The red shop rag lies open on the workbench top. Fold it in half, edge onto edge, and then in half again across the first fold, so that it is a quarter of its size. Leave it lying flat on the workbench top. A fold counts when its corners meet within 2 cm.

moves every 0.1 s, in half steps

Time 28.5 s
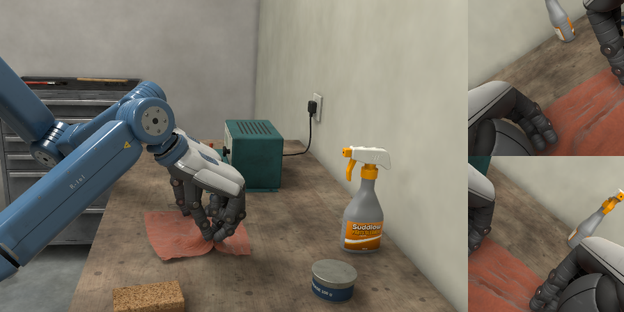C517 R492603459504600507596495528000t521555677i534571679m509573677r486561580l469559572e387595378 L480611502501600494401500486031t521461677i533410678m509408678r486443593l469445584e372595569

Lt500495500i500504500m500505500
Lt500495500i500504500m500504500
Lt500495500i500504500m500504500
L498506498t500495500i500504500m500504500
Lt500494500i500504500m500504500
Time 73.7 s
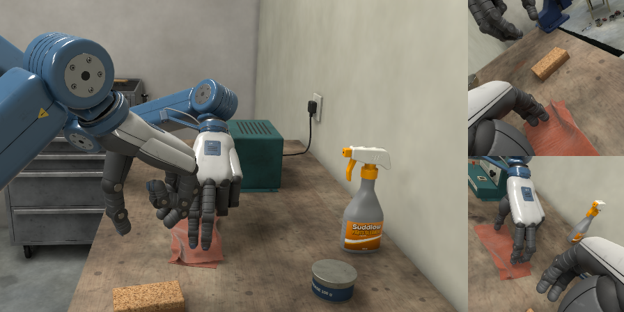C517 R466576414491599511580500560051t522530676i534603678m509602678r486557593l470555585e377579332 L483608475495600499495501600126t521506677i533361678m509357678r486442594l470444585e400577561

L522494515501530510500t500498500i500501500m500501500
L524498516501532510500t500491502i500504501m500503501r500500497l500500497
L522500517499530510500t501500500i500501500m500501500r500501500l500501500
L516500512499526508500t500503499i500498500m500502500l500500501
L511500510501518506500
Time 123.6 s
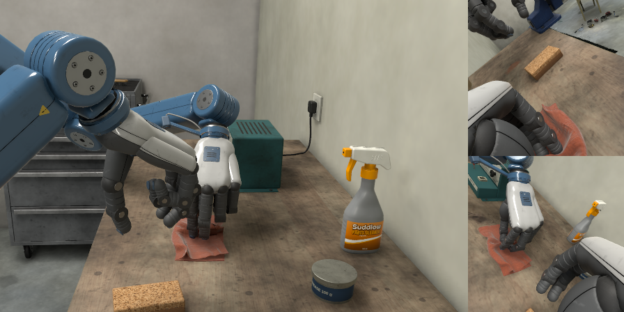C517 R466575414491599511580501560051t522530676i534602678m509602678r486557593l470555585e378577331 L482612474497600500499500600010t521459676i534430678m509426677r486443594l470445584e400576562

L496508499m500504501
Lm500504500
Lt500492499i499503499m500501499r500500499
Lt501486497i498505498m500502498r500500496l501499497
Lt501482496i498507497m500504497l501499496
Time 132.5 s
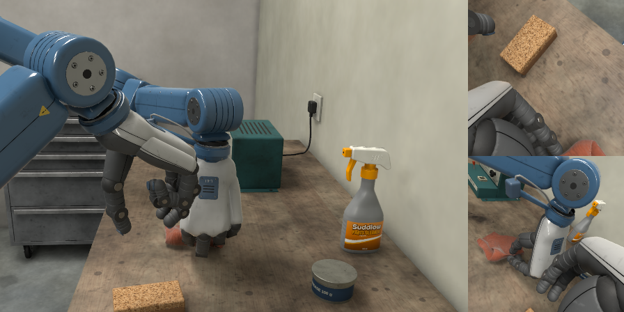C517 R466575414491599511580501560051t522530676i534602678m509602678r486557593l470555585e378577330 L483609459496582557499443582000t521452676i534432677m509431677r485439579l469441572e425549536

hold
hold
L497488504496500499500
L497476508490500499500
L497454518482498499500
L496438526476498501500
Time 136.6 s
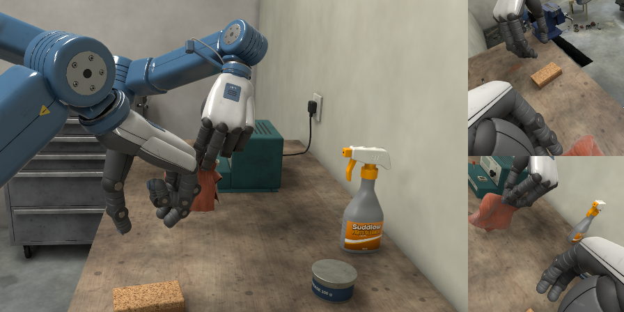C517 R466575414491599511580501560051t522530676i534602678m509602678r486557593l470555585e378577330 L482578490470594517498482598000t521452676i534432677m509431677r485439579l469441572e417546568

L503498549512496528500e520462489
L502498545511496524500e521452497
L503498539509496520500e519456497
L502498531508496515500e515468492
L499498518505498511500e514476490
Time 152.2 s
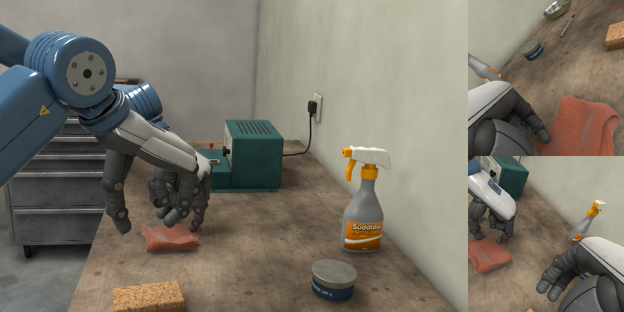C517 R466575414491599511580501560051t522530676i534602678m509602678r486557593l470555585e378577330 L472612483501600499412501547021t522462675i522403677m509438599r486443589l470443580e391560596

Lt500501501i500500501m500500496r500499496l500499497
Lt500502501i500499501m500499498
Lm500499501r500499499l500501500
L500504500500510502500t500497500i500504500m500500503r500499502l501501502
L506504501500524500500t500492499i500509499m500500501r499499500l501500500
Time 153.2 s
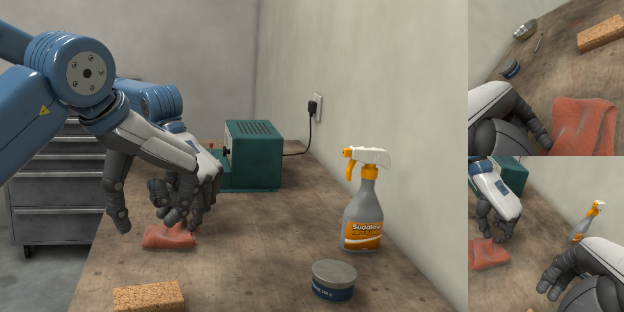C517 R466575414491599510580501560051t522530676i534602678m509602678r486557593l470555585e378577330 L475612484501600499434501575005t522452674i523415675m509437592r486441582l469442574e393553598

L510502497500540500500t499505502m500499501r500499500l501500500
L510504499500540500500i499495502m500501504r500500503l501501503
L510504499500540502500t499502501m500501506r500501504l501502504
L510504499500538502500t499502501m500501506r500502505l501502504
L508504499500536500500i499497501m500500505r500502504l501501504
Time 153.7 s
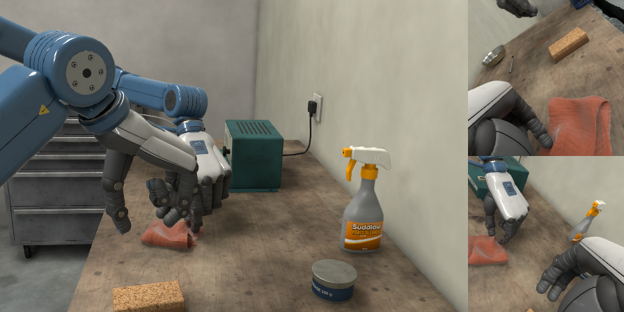C517 R466575414491599510580501560051t522530676i534602678m509602678r486557593l470555585e378577330 L478612484500600499464501593010t522456676i523412677m509438596r486441585l469443577e398549595

L506504499500530500500m499500504r500501504
L504506499500522500500m499500503l501500503
L502504498500512500500m500500503r500500503
Lm500500503l500500502
L498504500500502500500
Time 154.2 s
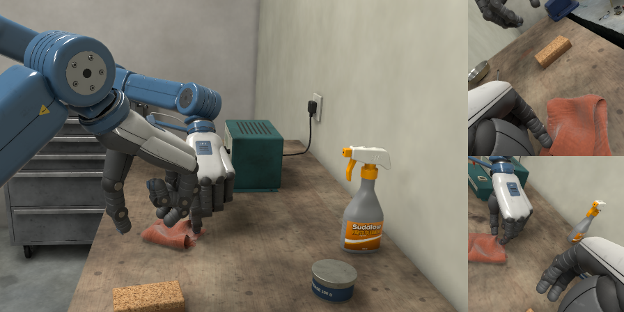C517 R466575414491599510580501560051t522530676i534602678m509602678r486557593l470555585e378577330 L480612484500600498480502598010t523456676i522411677m509438602r486442591l470444582e401549593

Lr500500501
Lm500500501
Ll501501501
hold
L498504498500502500500t499499500i500502500
L499504494500506500500t499493499i500506499m500500497r500500498l500499498
L501504492500510500500t500488497i502512497m500500495r500500496l501499496
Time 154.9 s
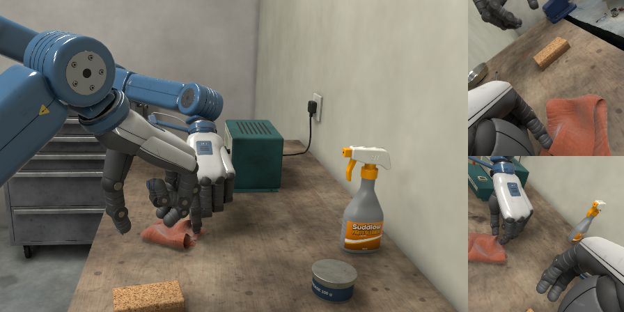C517 R466575414491599510580501560051t522530676i534602678m509602678r486557593l470555585e378577330 L480612484500600498483502599004t522452676i522414677m509439601r486442591l470444582e401549592

L501504492500512500500t500488497i501512497
L501502492500514500500i501508498m500500496r500500496l501499497
L499502492500516500500t500498500i500502500m500500496r500499496l500499497
L499502494502512500500t500502501i500498501m500500496r500499496l500499497
Lt499503501i499496501m500500496r499499496l500499497
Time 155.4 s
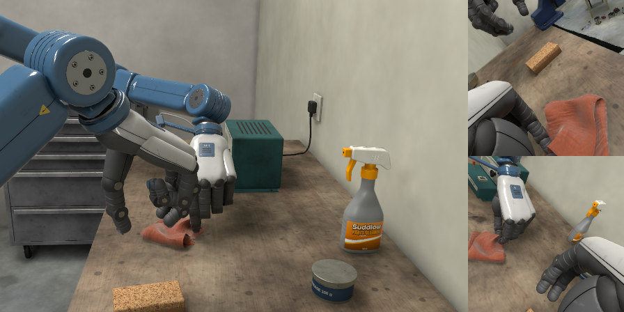C517 R466575414491599510580501560051t522530676i534602678m509602678r486557593l470555585e378577330 L480612482499600498494502600000t523445674i524422675m509438594r486442584l470442576e404549589

Lt499504501i499496502m500499497r499499497l500499497
Li499495502m500499499r499499499l500500499
Lt499505501i499494502m500499503r500500502l501501502
Lt499504502i499494502m499500505r500500504l501501504
Lm499500505r500501504l501501504
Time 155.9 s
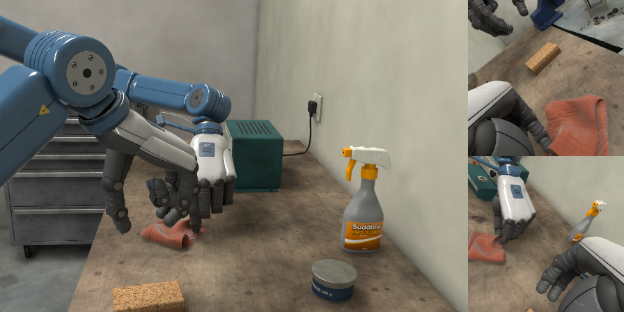C517 R466575414491599510580501560051t522530676i534602678m509602678r486557593l470555585e378577330 L480612482499600498494502600000t522449675i523420676m509438595r486441585l470443577e404549588

Lt500503501i499495502m500501505r500501504l501501503
Lm500500504r500501503l500501503
Li499497501m500500504r500500503
L498494498t500503501i499496501r500500502l500500502
L500486498t500508501i499490501m500500503r500500503l501500502
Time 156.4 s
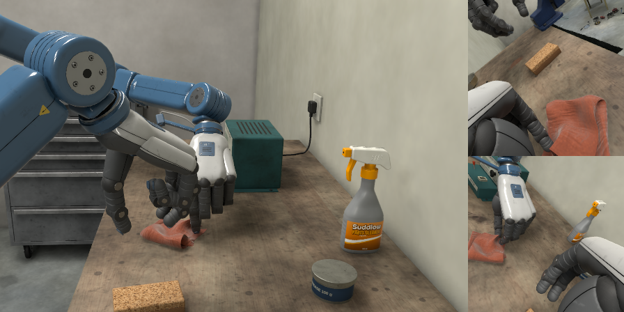C517 R466575414491599511580501560051t522530676i534602678m509602678r486557593l470555585e378577330 L480611482499600498494502600003t522452676i522416677m509438602r486442590l469444582e404549588

L504476499t500514501i499485501m500500503r500500503l501500502
L506462499t500514500i499486500m500500503r500500503l500500502
L508458499r500501502l500500502
L508464499
L506478499
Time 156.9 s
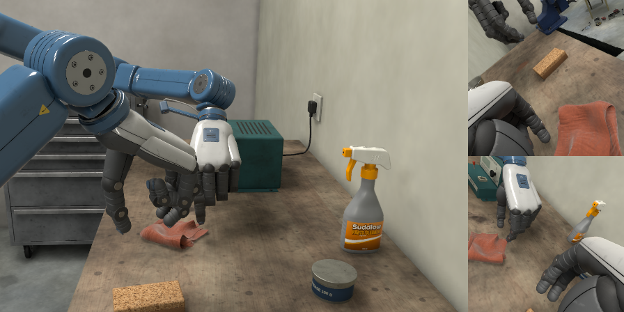C517 R466575414491599511580501560051t522530676i534602678m509602678r486557593l470555585e378577330 L483603483499600498494502600026t521467676i521401678m509438605r486443594l469444585e406546588

hold
hold
hold
R497498504500504498500t500503500i500496500m500496500 L493490505500496498500
R498498514500510498500t500506500i500493500m500493500 L488478514500488498500
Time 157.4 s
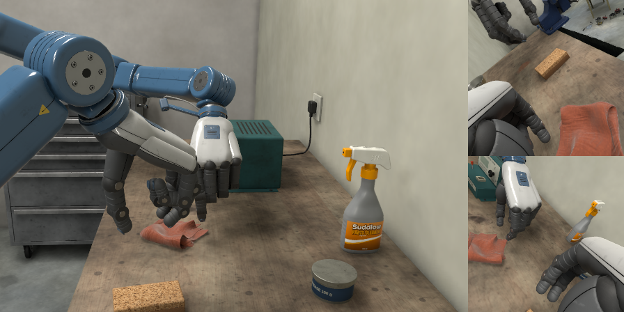C517 R466575415492599511581500559047t522532676i534600678m509600678r486557593l470555585e378578331 L483602484500600498492501600026t521467676i521401678m509438605r486443594l469444585e406545589

R500500528498516498500t500509500i500490500m500490500 L479460533500476500500
R504502543496524497500t500511500m500494500 L471444550500464500500
R506508559494530497500t500509500i500494500m500495500 L462430565500454500500e448462577
R506512570494534497500t500503500i500496500m500496500 L457428575500450500500e440456582
R507514576495538495500t500498500i500499500m500499500 L456430581502446500500
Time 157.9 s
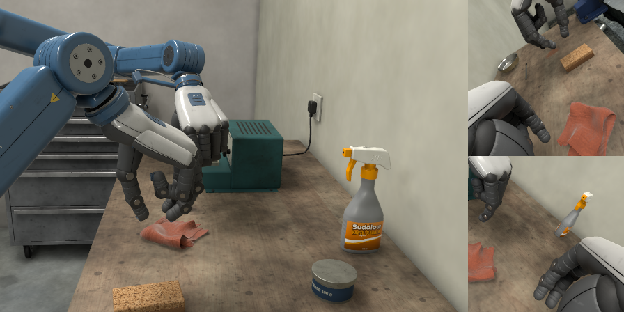C517 R468577429495599509593501537025t522543676i534589678m509590678r486557593l470555585e383581341 L475586499501600499457501590026t521467676i521401678m509438605r486443594l469444585e394537607

R509518580495540495500t500503499i499497499m500497499r500500499l500500499 L454438584502444500500
R510522584494544497500t499500500i500499500m500499500r500500501l501500500 L451446588502444502500
R512526589494546497500t500501500i500499500m500499500 L450456594500444502500
R511530592492548497500t500505499i500497499m500497499r500501498l500501498 L450464596500446502500
R511536594492550499500t500500501i499500500m500499500r499500500l500501500 L450466598502448502500
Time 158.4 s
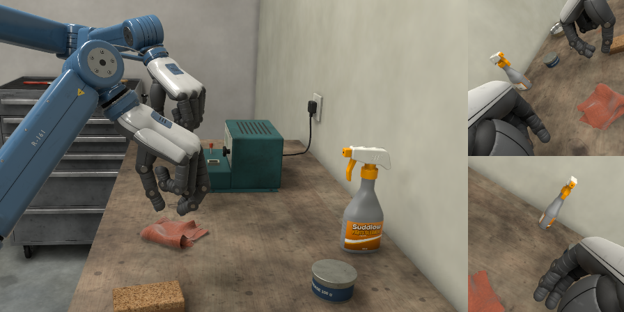C517 R472584451500600506600500496019t522546676i534586677m509587677r486557593l470556584e392588366 L462574523501600499418502558026t521467676i521401678m509438605r486443594l469444585e371526626

R512542597494550499500t500501500i500499500m500499500l500500501e542498617 L447470600502448502500
R512548597494550501500t500498501i500502501m500502501l500499501e545484607 L449474600502450502500
R512548587494546501500m500501500 L455482591502456502500
R511542576494540499500e500510625 L462486579502462502500
R509536566496532499500l501500500e465530643 L468492568502468502500
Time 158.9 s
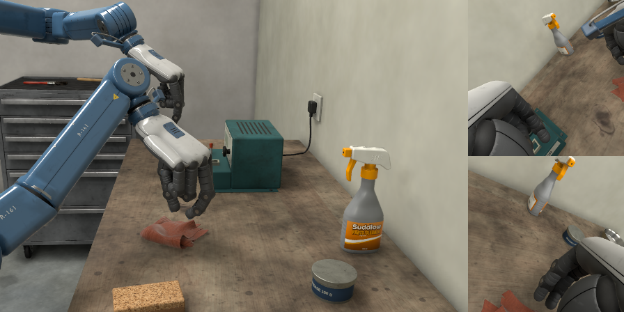C517 R476596474500600502590501456022t521545677i533588678m509588678r485557594l469555585e398588395 L451568547502600499402502521026t521467676i521401678m509438605r486443594l469444585e348514637

R506532555496526499500e452530637 L472494557502472502500
R502526541496520497500e464516598 L476498541502480502500
R501518524498512498500e482504556 L484498526502488502500
R499508510500506498500e494500527 L492498511502494502500
R500502500 L498498502
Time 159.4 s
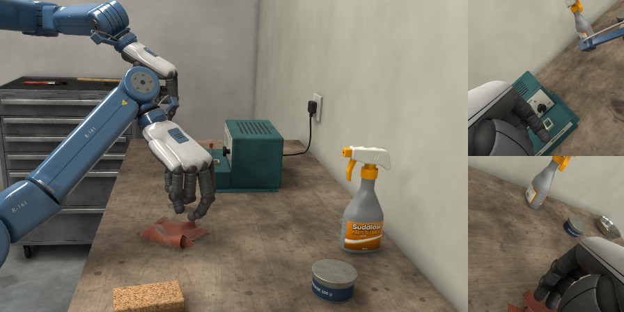C517 R476601482500600500584500445023t521544677i533588678m509588678r485557594l470555585e391592416 L447568556501600499400501507026t521467676i521401678m509438605r486443594l469444585e339509640

hold
hold
hold
hold
hold
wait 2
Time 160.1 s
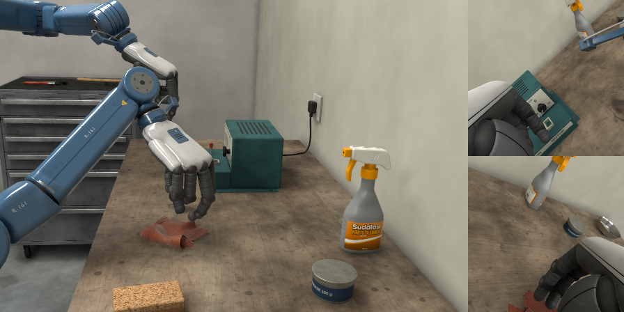C517 R477601482500600501584500445023t521544677i533588678m509588678r485557594l470555585e391592416 L447568556500600500400500507026t521467676i521401678m509438605r486443594l469444585e339509640

R499510496e509496493
R498524498e515494480
R498530498e515492478
R498528498500500500500e510492483
R498520498e510492487
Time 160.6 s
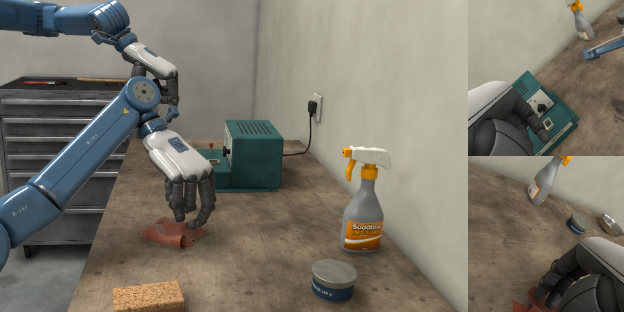C517 R477607482500600500584500445023t521544677i533588678m509588678r485557594l470555585e392592411 L447568556500600500400500507026t521467676i521401678m509438605r486443594l469444585e339509640

R498512498e514492490
hold
hold
R498498498
hold
hold
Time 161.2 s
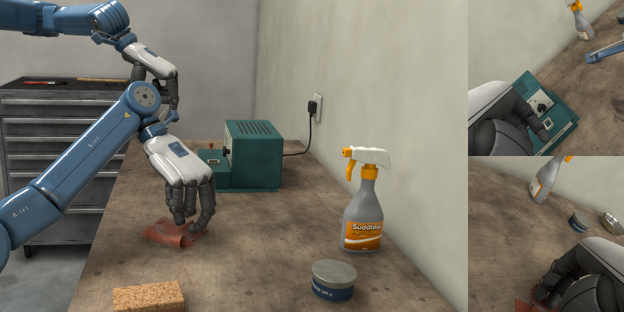C517 R477608482500600500584500445023t521544677i533588678m509588678r485557594l470555585e394591409 L447568556500600500400500507026t521467676i521401678m509438605r486443594l469444585e339509640

R499500496t500505500i500496500m500497500e508492499
R501500496t500506500i500494500m500496500e515488492
R501500494t500506500i500494500m500496500e520486491
R501502494t500506499i500494499m500495500e517486492
R503500494t500506499i500494499m500495500e513490496
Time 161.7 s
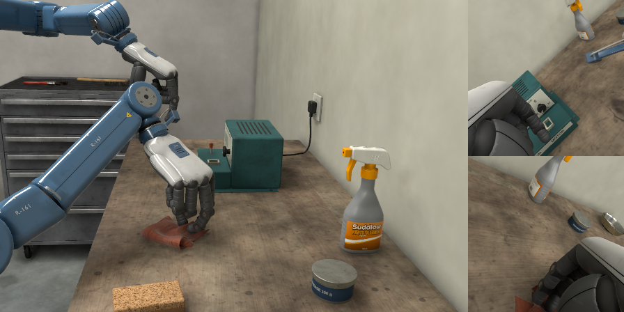C517 R477608481500600500584500445012t521550677i533582678m509583678r485557594l470555585e396589406 L447568556500600500400500507026t521467676i521401678m509438605r486443594l469444585e339509640

R503500496t500506500i500495500m500495500
R501500496i500496500m500495500
R501500496t500505500i500495500m500495500
Rt500507499i500494500m500495500
Rt500503499i500494500m500494500
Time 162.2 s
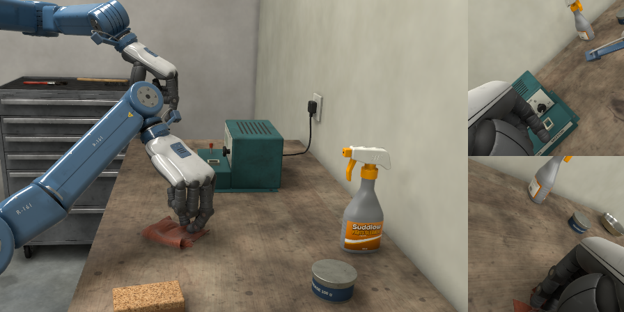C517 R478608481500600500584500445002t521553678i534575679m509577679r485557594l470555585e397589405 L447568556500600500400500507026t521467676i521401678m509438605r486443594l469444585e339509640

Ri500494499m500493499
Rt501509498i499496499m500496498
Rt501516496i498495498m500495497r500501497l500501497
Rt502522494i497492497m499493496r500500496l501500496
Rt502522493i497491496m499491495r500500496l501501496
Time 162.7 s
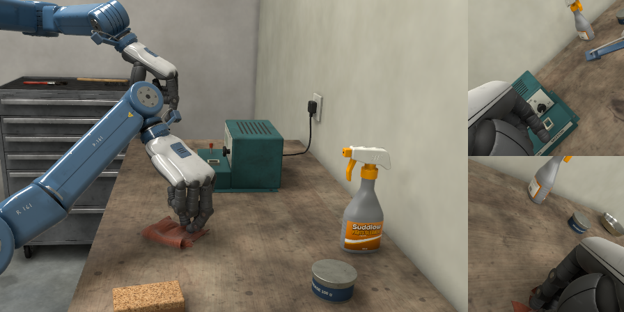C517 R478608481500600500584500445000t521554678i534573679m509576679r486557591l470556582e397589405 L447568556500600500400500507026t521467676i521401678m509438605r486443594l469444585e339509640

Rr500500496l501501496
Rr500501496
Rr500501496l501501497
R496500497r500501496l500501497
R494492497r500501496l500501497
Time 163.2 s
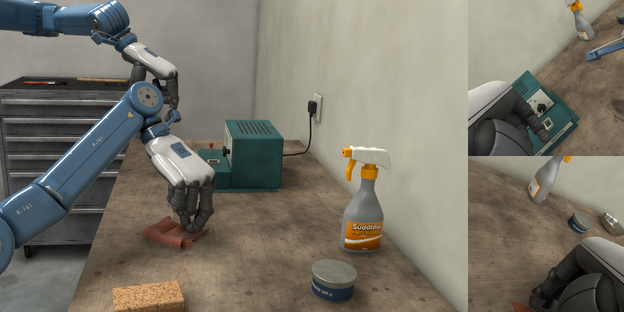C517 R478608481500600500584500445000t521555678i534573679m509576679r486558584l470558576e397589405 L447568556500600500400500507026t521467676i521401678m509438605r486443594l469444585e339509640

R491480495r500501496l500501497e500498512
R487464494r500501497l500501497e469518546
R485456494r500501497l500501497e442534581
R485460494r500502498e442530581
R487470492e461516559
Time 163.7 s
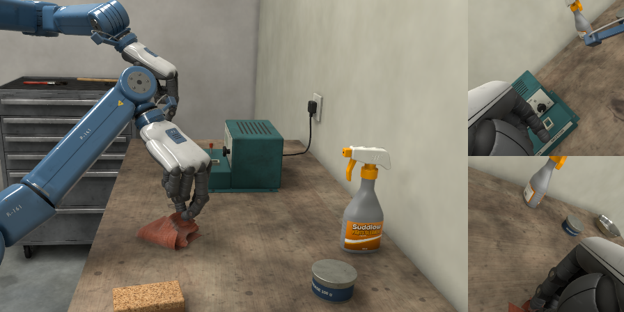C517 R475600480500600501584501445000t521556677i534572678m509576679r486560580l469559572e388594416 L447568556500600500400500507026t521467676i521401678m509438605r486443594l469444585e339509640

Rr499502499e483506534
hold
hold
R498496498
hold
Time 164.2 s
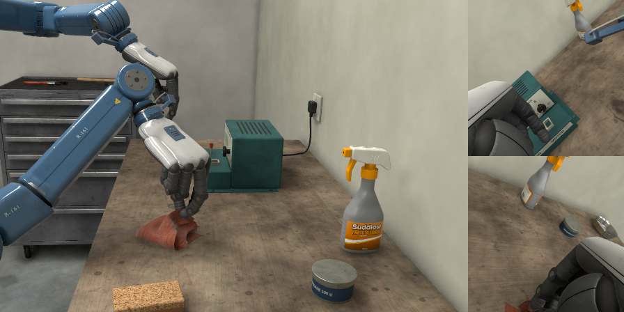C517 R475599479500600500584500445000t521556677i534572678m509576679r485561579l469559572e385595420 L447568556500600500400500507026t521467676i521401678m509438605r486443594l469444585e340509640

hold
hold
R498498500
hold
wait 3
R495492491502498498500
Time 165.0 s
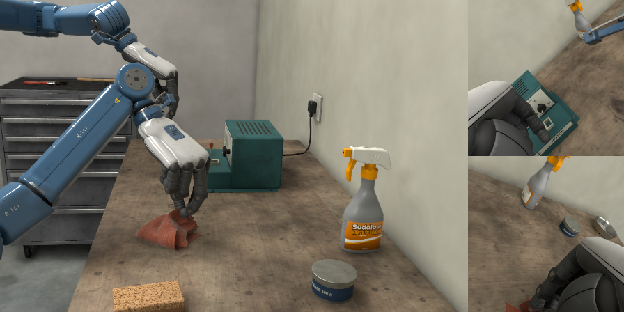C517 R475598479500600500584500445000t521556677i534572678m509576679r485561579l469559572e386595420 L447568556500600500400500507026t521467676i521401678m509438605r486443594l469444585e339509640

R492482483507496497500e505500479
R486468468513494494500e512500443
R482458453518490490500e516502415
R480460441522486487500e495514408
R479466434526484488500e469526417
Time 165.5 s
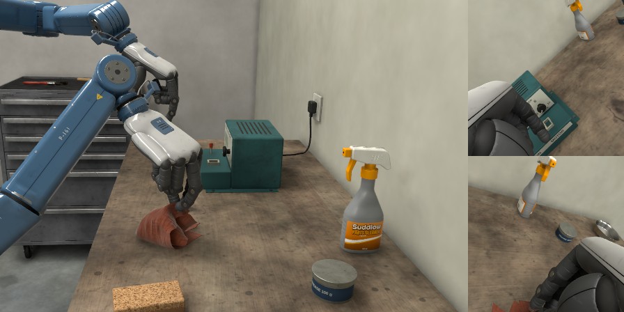C517 R472591472507599512587499451000t521556677i534572678m509576679r485561579l469559572e386597404 L447568556500600500400500507026t521467676i521401678m509438605r486443594l469444585e339509640

R477478434528484488500e456528413
R479488432528484488500e460518387
R481496433528484490500e460508373
R484498431528484490500e446508383
R486504431530484490500
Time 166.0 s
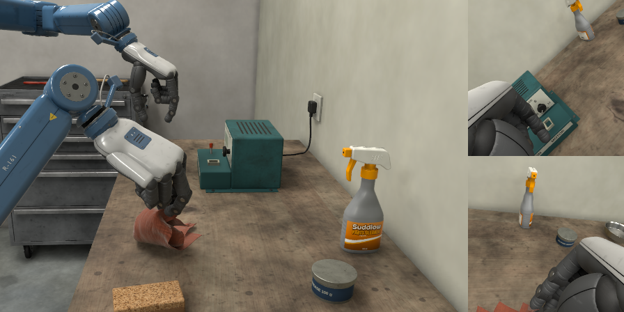C517 R468588456514592536594500465000t521556677i534572678m509576678r485561579l469559572e373602375 L447568556500600500400500507026t521467676i521401678m509438605r486443594l469444585e339509640

R489512434529484492500
R493524436527484492500
R494532441525486494500
R497534449523490495500
R498530457519492495500
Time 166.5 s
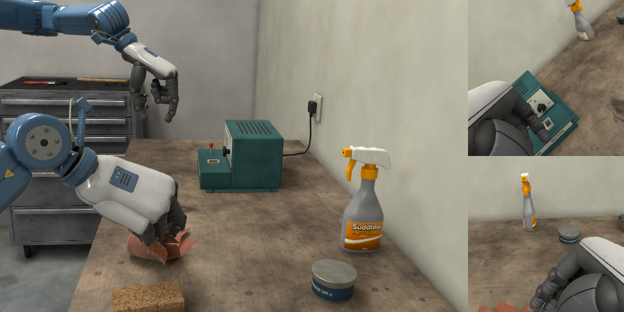C517 R467593443512581558598501478000t521556677i534572678m509576678r485561579l469559572e352605355 L447568556500600500400500507026t521467676i521401678m509438605r486443594l469444585e339509640

R498524469513496496500
R499516482507498497500
R499506492
hold
hold
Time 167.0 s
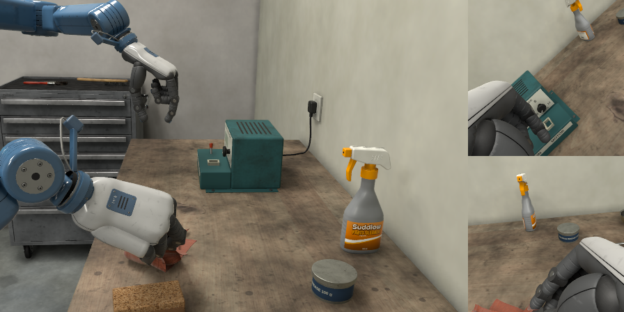C517 R467597439512577563598500481000t521556677i534572678m509575678r485561579l469559572e345604351 L447568556500600500400500507026t521467676i521401678m509438605r486443594l469444585e339509640

hold
hold
hold
R498500498
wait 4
L500498488500504500500t500496500i500502500
L504500472500512500500t500495500i500504500
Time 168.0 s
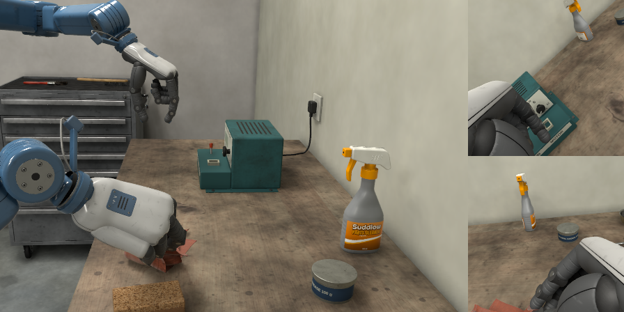C517 R467597439513577563598500481000t521556677i534572678m509575678r485561579l469559572e345605351 L447568555500600500400500509024t522465676i522401678m509438605r486443594l469444585e339509640

L509502449498524500500t500495500
L512504429498534502500t500496500i500504500
L517508411498542502500i500504500e570536478
L521512398498548502500t500499500i500501500
L523518394496550501500t500494499i500506499m500500497r500499497l501500498
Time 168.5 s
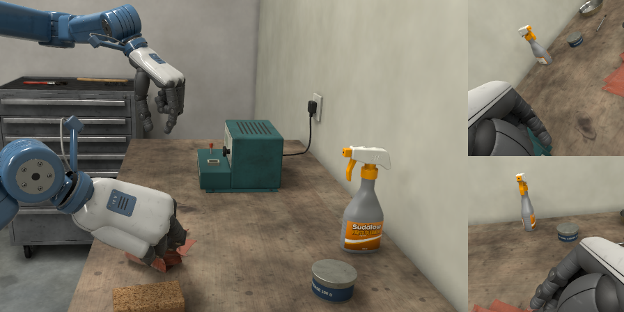C517 R467597439513577563598500481000t521556677i534572678m509575678r485561579l469559572e345605351 L452571534498600499410499543017t522460676i522406678m509438605r486443594l469444585e354517635

L523522396496552501500t500499500i500501500m499500500r500499500l501500500
L525524398494552501500t500497499i500504499m499500500r500500499l500500499
R498498498502500500500 L527524399494552501500t499503501i499499501m500500502r500500502l500500501
L527528399494552501500t500499500i500502500m500500501r500501500
L527532399496554501500t500494499i500506499m500500497r500500497l501500497e593542430
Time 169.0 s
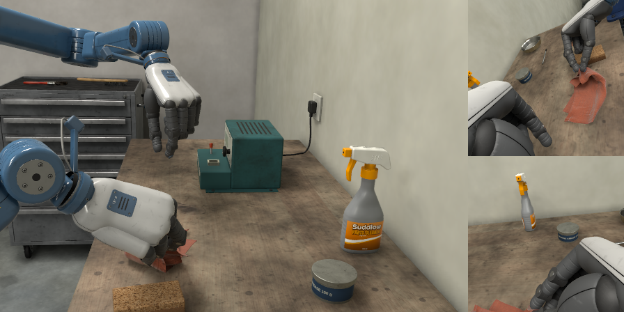C517 R467597439512577563598500481000t521556677i534572678m509575678r485561579l469559572e345605351 L459578508494600496440499580013t522458676i522409678m509438605r486443593l470444584e377529622

L528536401495554503500t500501500i500499500m500500501r500500501l501500500e594540421
L530536401495554503500m500500501r500500501e594540410
L532540404497554504500m499500502
R496500499 L532546406497554504500i500499500l500500501
L533552410497552504500
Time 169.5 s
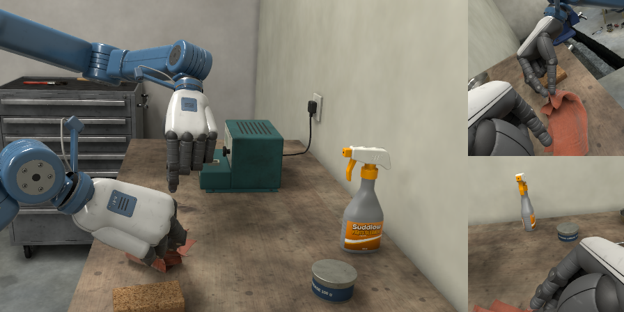C517 R467597439512577563598500481000t521556677i534572678m509575678r485561579l469559572e345604351 L468590484488599498485500599015t521459676i522408678m508438605r486443594l470444584e401539599

L533554414499550504500
L529552421499546504500
L526550429499542504500
L522544443500536502500i500499500
L516534456500528500500m499500500
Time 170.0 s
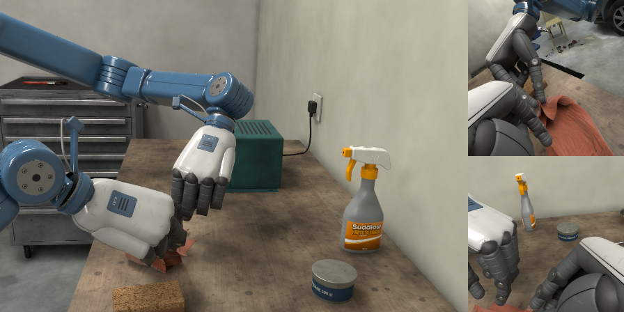C517 R467597439512577563598500481000t521556677i534572678m509575678r485561579l469559572e345605351 L475603466483599503524501597015t521459676i523408678m508438605r486443594l470444585e417546569

L510522471500518500500
L507514483500510500500i500499500
Lm499500500
L499500496500502498500i501499500
Lm498500500
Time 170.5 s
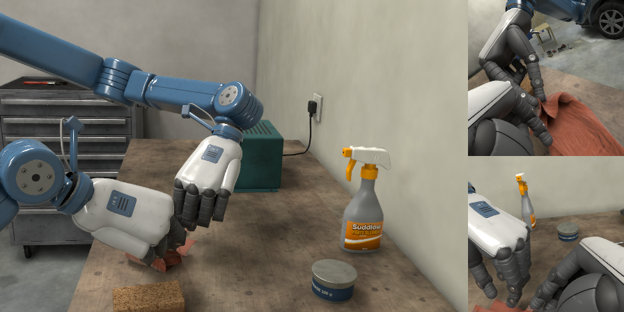C517 R467597439512576563598500481000t521556677i534572678m509575678r485561579l469559572e345605351 L477606463483598504531502595015t521459676i524408678m507438606r486443594l470444585e420546561

Li501499500
L498500500i501499500
R498498498 L500514502m499500500
L500530502
L500534502m499500500
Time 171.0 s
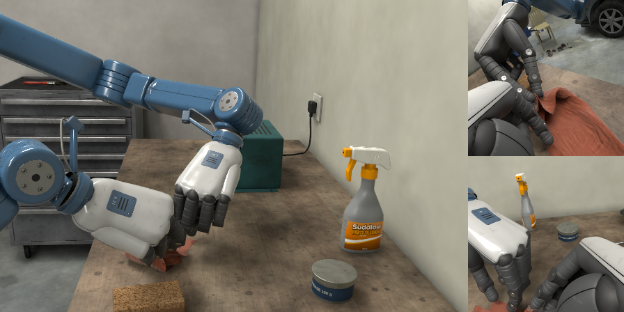C517 R467597439512576563598500481000t521556677i534572678m509575678r485561579l469559572e345605351 L477610464483598504531502595015t521459676i526408678m505438606r486443594l470444585e420548561

L500526500m499500500
L500514500m498500500
L496510499t500499500i499497500m500500499
L496508499t500493499i499503499m501500497r500500498l500500498
Lt500488497i499508497m502501495r500500496l500500496
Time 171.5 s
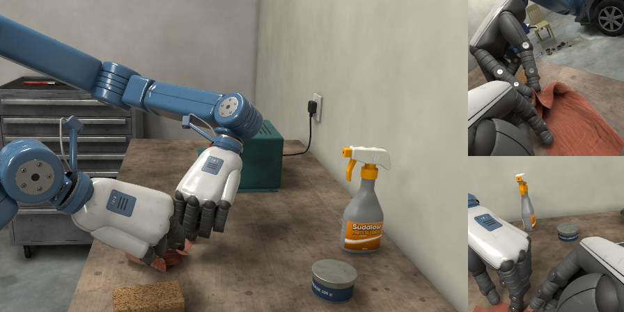C517 R467597439512576563598500481000t521556677i534572678m509575678r485561579l469559572e345604351 L477612464484599504531501595012t522456676i526409677m506438604r486443592l470444584e419549560

L496506497t501486497i500511497r500500496l501499496
L496502497i499508498m502500495r500500496l501499496
Lm501500496r500500496l501499496
Lm501500496r500500496
Lt499502501i499498501m501500496r500499496l500499497
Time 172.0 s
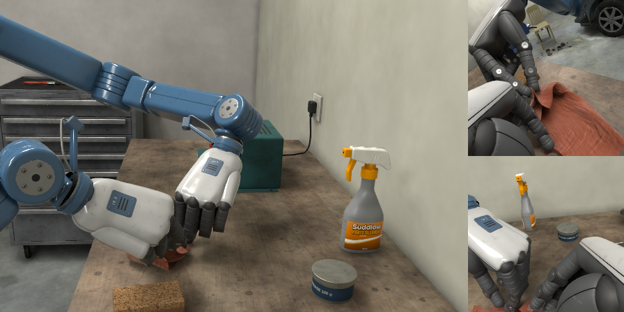C517 R467597439512576563598500481000t521556677i534572678m509575678r485561579l469559572e345605351 L477612464483599504531501595000t523445673i525418675m508439597r486443586l470443577e419549560

Lt499505502i498495502m501500496r499499496l500499497
L498500498t499507502i498493502m501499496r499499497
L498502498t499505502i498495502m500499499r499498499l501500500
L498504498i498496502m500499502r500498502l500501502
L498506500t499504501i498496501m500500505r500499504l501501503
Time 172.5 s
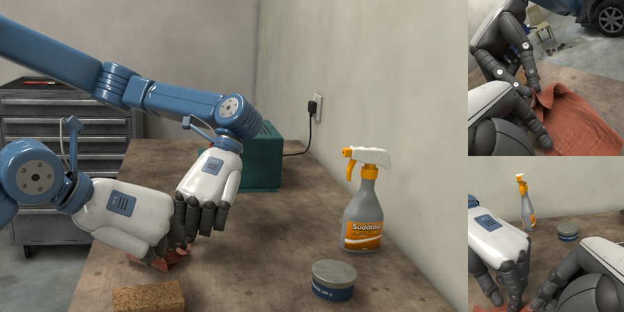C517 R467597439512576563598500481000t521556677i534572678m509575678r485561579l469559572e345604351 L477612464483599504531502595002t522449675i523414677m509438594r486441584l469442576e419549560

Lt499503501i499497501m500500506r500500504l501501504
Lm500500505r500501504l501501503
Li499497501m500500504r500501503l500501503
Lm500500503r500501503
Lt499504501m500500503l500500502
Lt499502501i499498501r500500502
Lt500498500i500502500m499500500r499500500l501500500
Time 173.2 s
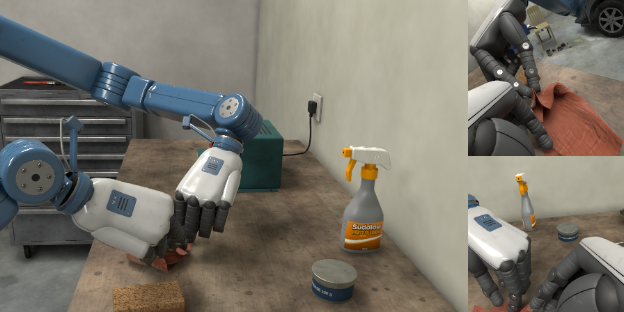C517 R467597439512576563598500481000t521556677i534572678m509575678r485561579l469559572e345604351 L477612464483599503531502595002t522449675i522414677m509438602r486443591l469444582e419549560

L498506500t500493498i501507498m500500496r500499497l501499497
Lt501489497i502511497r500500496
L496504499m500500496r500499496l501499497
Lt500494498m500500496r500499496l501499497
L496502499t500496499i500503500m500500496r500499496l500499497
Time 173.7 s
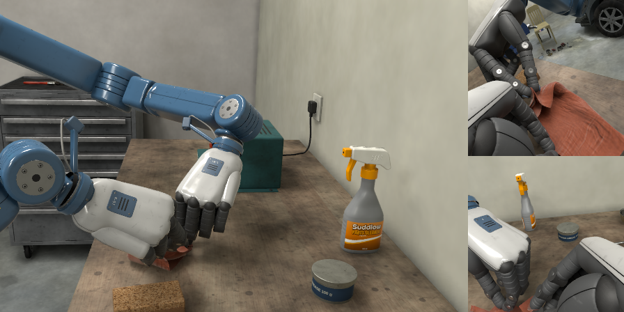C517 R467597439512576563598500481000t521556677i534572678m509575678r485561579l469559572e345605351 L477613464483599504531502595000t523440673i524423674m509438597r486442586l470442578e419550560

Lm500500496r500499496l500499497
L496504499t500496499i500504499m500500496r499499496l500499497
L496506499t500495499m500500496l500499497
Lt500494498i501505498m500499497r499499497
Li501505499m500498498r500498498
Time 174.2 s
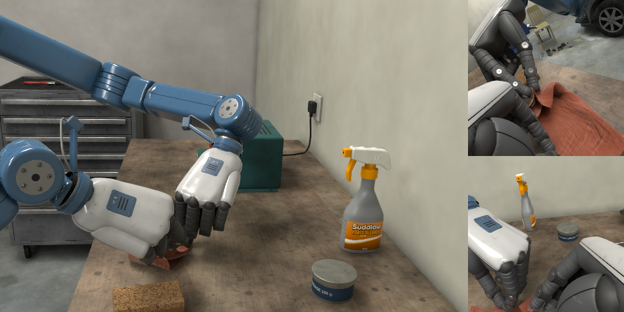C517 R467597439512576563598500481000t521556677i534572678m509575678r485561579l469559572e345604351 L477613464483599503531502595000t523440674i524424675m509437590r485440580l469441573e419550560

Lt500494498m500498498l500500499
hold
Lt500493498
Li500505498
hold
Li501506498
hold
L498496498500500500500
L498488498
L496480499
